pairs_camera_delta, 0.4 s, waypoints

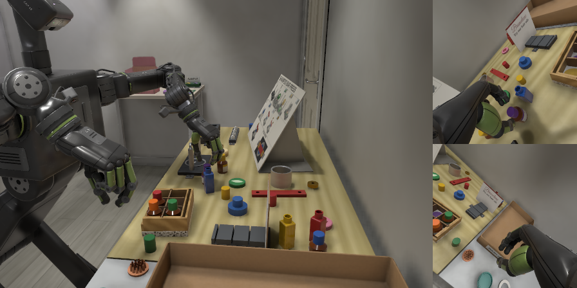R -187 95 600, 3 94 33, 100 -2 -3, 12, tips 15 33 125, 23 60 125, 6 60 126, -10 40 66, -21 39 60. L -32 49 1072, 4 94 34, -88 -13 46, 36, tips 15 -22 124, 24 -72 126, 6 -73 125, -10 -41 66, -22 -39 60. Base. Camera 1306, -3 -94 -33

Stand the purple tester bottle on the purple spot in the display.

R: position x=+0 y=+0 z=+0 rotation rx=+0.1 ry=+0.0 rz=+0.0 thumb thumb_x=+0 thumb_y=-1 thumb_z=+0 index index_x=+0 index_y=+1 index_z=+0 middle middle_x=+0 middle_y=+0 middle_z=+0 ring ring_x=+0 ring_y=+0 ring_z=-1 little little_x=+0 little_y=+0 little_z=-1 | L: position x=+1 y=+14 z=+5 grip=-1 thumb thumb_x=+0 thumb_y=+0 thumb_z=+0 index index_x=+0 index_y=+0 index_z=+0 middle middle_x=+0 middle_y=+0 middle_z=+0 ring ring_x=+0 ring_y=+0 ring_z=+0 little little_x=+0 little_y=+0 little_z=+0 | base forward=+0 left=+0 turn_left=+0.0
